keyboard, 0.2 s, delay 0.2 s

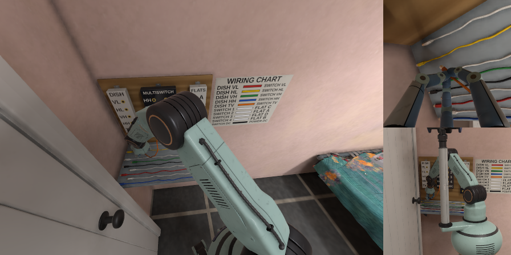R -298 636 463, -24 91 34, 62 41 -67, 0, tips 0 -2 143, 9 3 145, -9 4 145. Base. Head -25 43. Camera 1544, 0 69 73, 100 0 0

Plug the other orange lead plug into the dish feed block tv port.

> a10 r24 w7 i2 e7 j1 z36
